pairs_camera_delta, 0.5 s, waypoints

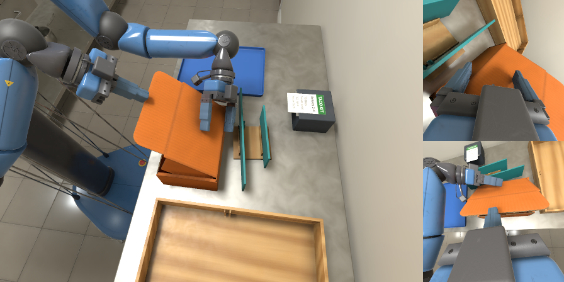R -163 -105 521, 74 28 61, -4 93 -37, 0. L 17 -39 632, -9 99 9, -66 1 -75, 94. Base. Camera 1511, -4 -46 -88

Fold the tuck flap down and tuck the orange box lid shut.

R: position x=-13 y=+21 z=+47 rotation rx=+1.6 ry=+5.7 rz=-7.0 grip=+1 | L: position x=+1 y=+1 z=+1 rotation rx=+0.2 ry=+0.0 rz=+0.2 grip=-1 | base forward=+0 left=+0 turn_left=+0.0
